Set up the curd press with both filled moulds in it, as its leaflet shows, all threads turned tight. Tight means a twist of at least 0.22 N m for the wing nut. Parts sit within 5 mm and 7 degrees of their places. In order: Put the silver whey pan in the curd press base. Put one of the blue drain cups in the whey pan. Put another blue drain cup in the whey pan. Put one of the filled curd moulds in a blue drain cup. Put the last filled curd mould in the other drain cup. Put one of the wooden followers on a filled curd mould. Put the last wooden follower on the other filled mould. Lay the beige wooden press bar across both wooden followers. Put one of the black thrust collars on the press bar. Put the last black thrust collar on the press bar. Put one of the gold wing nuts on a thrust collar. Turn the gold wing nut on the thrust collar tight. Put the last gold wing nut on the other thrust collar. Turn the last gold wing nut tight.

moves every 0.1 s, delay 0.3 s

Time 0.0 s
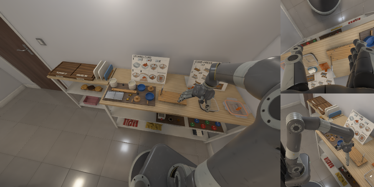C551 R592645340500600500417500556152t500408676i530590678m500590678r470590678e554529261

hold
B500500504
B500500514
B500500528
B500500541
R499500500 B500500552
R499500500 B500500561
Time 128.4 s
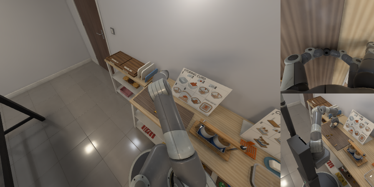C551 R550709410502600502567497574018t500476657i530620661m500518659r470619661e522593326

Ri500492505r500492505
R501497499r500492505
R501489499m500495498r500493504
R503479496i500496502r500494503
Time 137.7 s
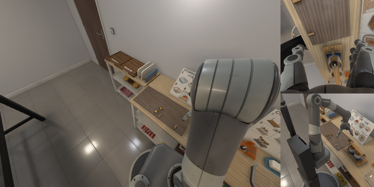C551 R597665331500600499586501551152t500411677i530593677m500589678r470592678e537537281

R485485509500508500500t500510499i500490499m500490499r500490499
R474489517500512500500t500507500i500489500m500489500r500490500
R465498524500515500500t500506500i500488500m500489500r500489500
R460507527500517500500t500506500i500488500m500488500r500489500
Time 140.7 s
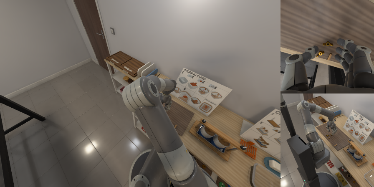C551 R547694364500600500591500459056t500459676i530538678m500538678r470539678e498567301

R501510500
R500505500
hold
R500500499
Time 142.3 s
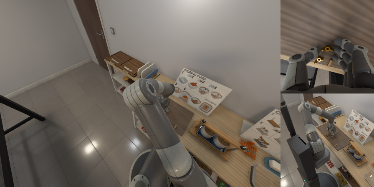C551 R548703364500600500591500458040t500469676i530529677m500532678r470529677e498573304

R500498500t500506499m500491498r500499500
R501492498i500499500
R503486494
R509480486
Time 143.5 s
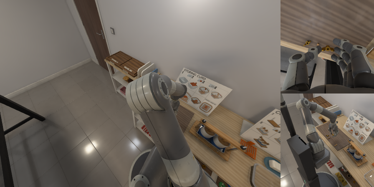C551 R559685346500600501591500459039t500470676i530526677m500532679r470525677e504555292

R533479463e520480479
R534479464499499500500e520482480
R535479465
R537479466
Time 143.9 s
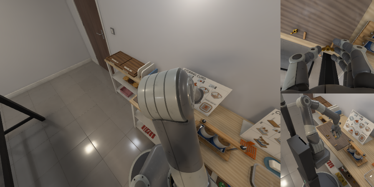C551 R572675329500600501591500459039t500470676i530526677m500532679r470525677e513543282

R538480467499500499500
R539480468
R541481469
R542481471
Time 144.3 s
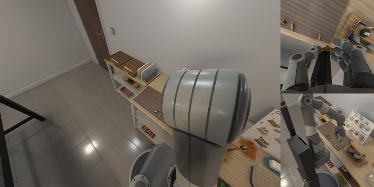C551 R587666313499600501592501460039t500470676i530526677m500532679r470525677e522535272

R544482473
R545482474
R545483475499499499500
R542486478
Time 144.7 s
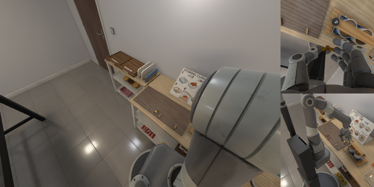C551 R605658299499600501592501460039t500470676i530526677m500532679r470525677e532531266

R539488482e518504517
R537490484e513510532
R537492485e516514536
R539493484e521516535
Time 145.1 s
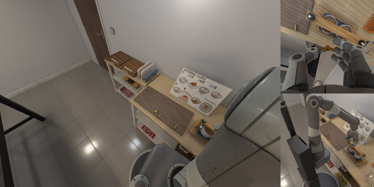C551 R623651288500600500592501461039t500470676i530526677m500532679r470525677e544529263

R540495484e527514527
R540497486e531512517
R535502488
R529507490
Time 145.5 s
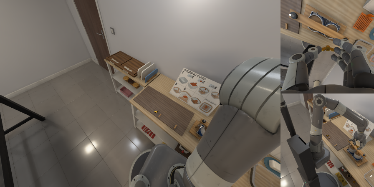C551 R640647281500600500592500461039t500470676i530526677m500532679r470525677e552535278

R520510494
R510510497
R503507499500499499500i500499500m500490498r500499500
hold
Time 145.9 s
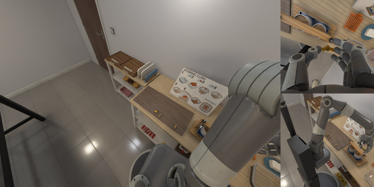C551 R657649275499600500592501461039t500470676i530526677m500532679r470525677e568541285

hold
hold
hold
hold
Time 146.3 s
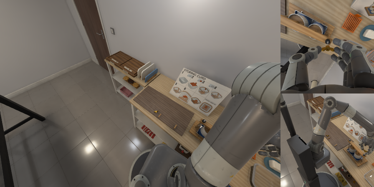C551 R659651275500600500592500462039t500470676i530525677m500532679r470525677e569542286

hold
R500507500
R500513500499501499500
R500514501
R499512501
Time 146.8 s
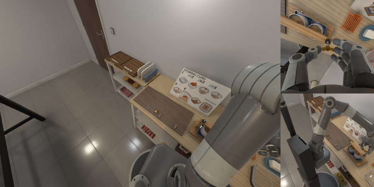C551 R659651275500600500592500462039t500470676i530525677m500532679r470524677e569542285

R499510499
R500508499
R500507500
R500508501
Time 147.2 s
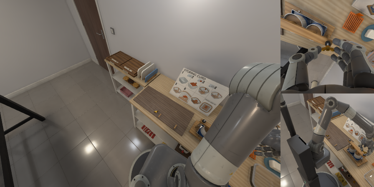C551 R658657275501600499592499461039t500470676i530525677m500532679r470524677e570544288

R500509500
R500508500
R500505500
hold
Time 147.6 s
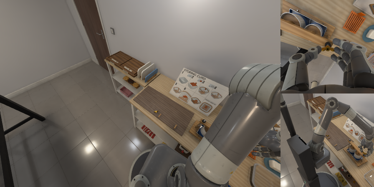C551 R658661275501600499592499461039t500470676i530525677m500532679r470524677e572545289

hold
Rt500503500m500494499
Rt500499500m500499500
Rt500498500i500502500m500501500r500502500
Rt500497500i500503500m500503500r500503500
Rt500496500i500505500m500504500r500505500
Rt500494500i500509501m500506500r500509501
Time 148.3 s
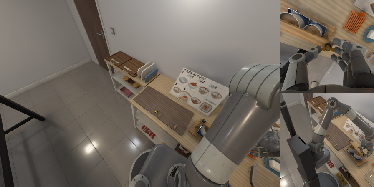C551 R658663275501600499592498461041t500469676i530525677m500533679r470524677e573546290

Ri500508501m500503500r500508501
Rt500496500m500500499r500506501
Ri500503500r500503500
Rr500502500
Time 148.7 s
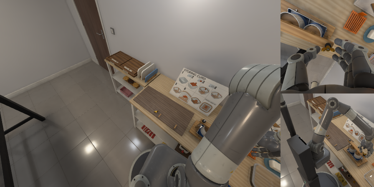C551 R658663275501600499592499461051t500464676i530532678m500538679r470531677e573546290

R500499495
R501499488i500501500
R505499484
R510499485501500501500
R510500493
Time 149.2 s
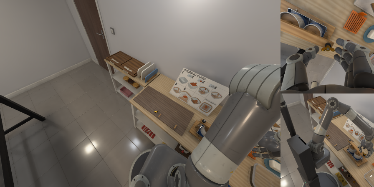C551 R658663274501600499592499461052t500461676i530536678m500537678r470536678e573545289

R505500504
R501500512e498505508
R503500516
R509500517
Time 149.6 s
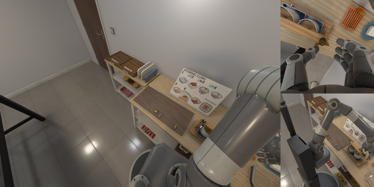C551 R661663269500600500592500461052t500461676i530536678m500537678r470536678e577546287

R516500514501501500500
R520501506
R521501497500500500500
R518500489
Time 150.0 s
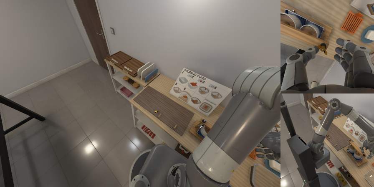C551 R664663274500600499592500461053t500461676i530536678m500537678r470536678e577548291

R512500482t500503500
R503500478
R494500478
R486500482
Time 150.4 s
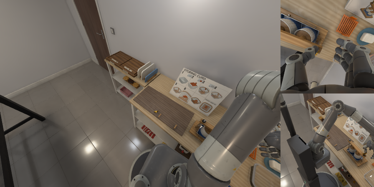C551 R672663274499600500592500461055t500459676i530536678m500537678r470536678e584552291

R480500489
R477500499t500499500
R478500508e482493503
R485501516t500497500e485498507
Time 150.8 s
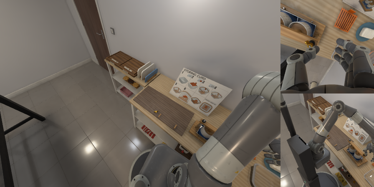C551 R671663266500600500592500460050t500463676i530536678m500537678r470536678e585550288

R493501522t500496500e490502508
R502501522e497505509
R511500519t500496500e505508509
R517500512
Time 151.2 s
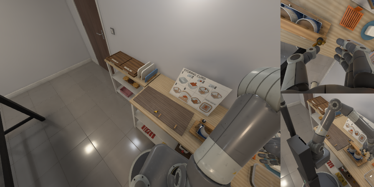C551 R663663269500600500592500460050t500464676i530536678m500537678r470536678e578547288

R521501503
R520500493t500501500
R516500485t500503500
R508500480
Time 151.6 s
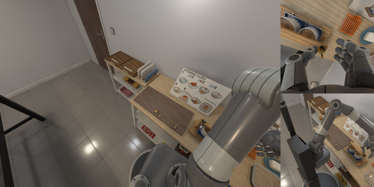C551 R667663276500600499592500461055t500459676i530536678m500537678r470536678e580550292

R500500478t500505500
R490501477t500504500
R482500483t500503500
R478500494
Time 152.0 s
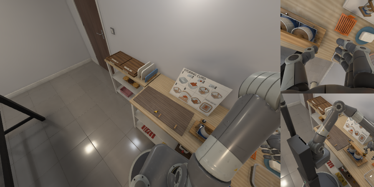C551 R673663272500600500592500460055t500458676i530536678m500537678r470536678e586552290

R477501504t500499500
R481501512t500497500e483496505
R488500519
R497500522t500496500
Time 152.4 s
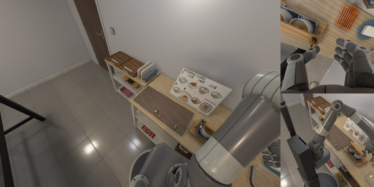C551 R667663265500600500592500460049t500465676i530536678m500537678r470536678e582548287

R506501521t500496500
R515501517500498500500t500496501
R521501510500495500500
R522500501501492500500
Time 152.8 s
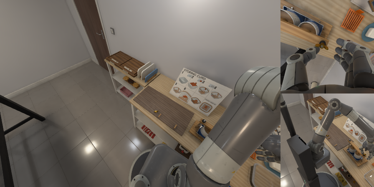C551 R662663272500600500592500461051t500463675i530536678m500537678r470536678e577547290

R520500493501491500500t500502500
R513500486500491500500
R505500482500490499500t500504499
R496500480500489499500t500504499
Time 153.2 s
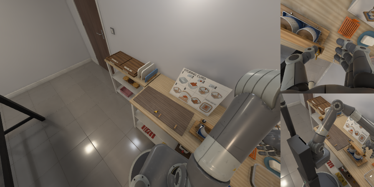C551 R670664276500600500595500468056t500457677i530536678m500537678r470536678e583551291

R486500482500490500500
R481500490500490500500
R478501502500489500500
R479500512500490500500t500498501e483491499
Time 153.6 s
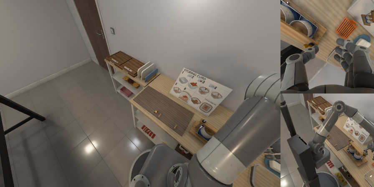C551 R673664270500600500598500482052t500461676i530536678m500537678r470536678e586550286

R484500519500490500500t500497501
R492500524500490500500t500497501
R501501525499491500500t500497501
R510501522499491500500
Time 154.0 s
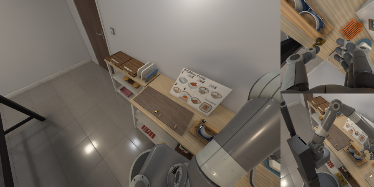C551 R664664271500600500600500499050t500464675i530536678m500537678r470536678e579544284

R517501517500490501500t500499500
R520500507501490500500
R521500496501491500500t500502499
R516500489500491500500
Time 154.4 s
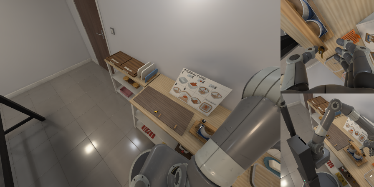C551 R665664280500600499599500512054t500460677i530536678m500537678r470536678e579545286

R509500483500490499500t500504499
R500500479500490499500
R490500480500490500500t500502500
R483500487500490500500
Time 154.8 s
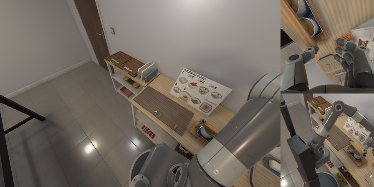C551 R673664280499600500596501526054t500459676i530536678m500537678r470536678e586548285

R477500496500490500500
R476500505500490500500t500497501
R479501514500490500500t500496501
R486501519500491500500e488497503
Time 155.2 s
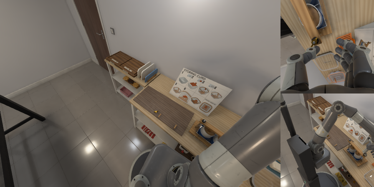C551 R670664273500600500591500541049t500464675i530536678m500537678r470536678e585545280

R493500520500492500500t500497500
R498500517500494501500t500498500
R502500512500496501500
R501500505500498500500t500501500
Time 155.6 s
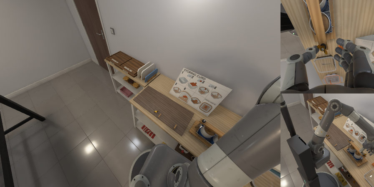C551 R662664278501600500584499554052t500461676i530536678m500537678r470536678e579541278

R496500497t500503500
R491499490
R488498486
R490499488
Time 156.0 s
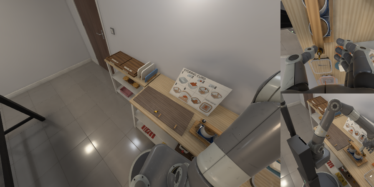C551 R661664283500600500580500560056t500458676i530536678m500537678r470536678e578541279

R495500494
R500500498
hold
hold
